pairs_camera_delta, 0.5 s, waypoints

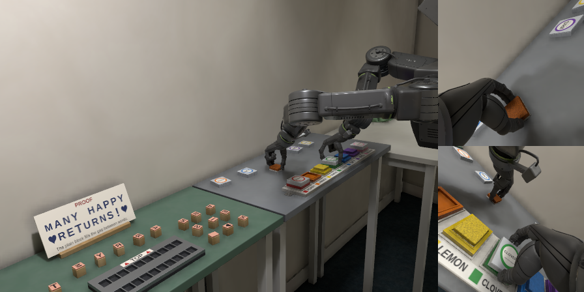R 424 53 1553, 4 96 29, -74 -16 65, 48, tips 9 7 104, 20 67 105, 6 68 104, -9 36 47, -18 35 43. L 222 74 1574, 5 96 29, 67 19 -72, 35, tips 13 -15 104, 19 -64 105, 5 -64 105, -8 -34 51, -18 -33 46. Base. Camera 555, -5 -96 -29

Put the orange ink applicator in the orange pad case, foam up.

R: position x=+1 y=-14 z=-6 rotation rx=-0.1 ry=-0.5 rz=-0.2 grip=-15 thumb thumb_x=+6 thumb_y=+46 thumb_z=-15 index index_x=-2 index_y=-23 index_z=-5 middle middle_x=-1 middle_y=-22 middle_z=-6 ring ring_x=+0 ring_y=+0 ring_z=+0 little little_x=+0 little_y=+0 little_z=+0 | L: position x=+0 y=+1 z=+0 grip=-15 thumb thumb_x=+5 thumb_y=-42 thumb_z=-18 index index_x=-2 index_y=+23 index_z=-7 middle middle_x=-1 middle_y=+21 middle_z=-8 ring ring_x=+0 ring_y=-1 ring_z=-3 little little_x=+0 little_y=-1 little_z=-2 | base forward=+0 left=+0 turn_left=+0.0
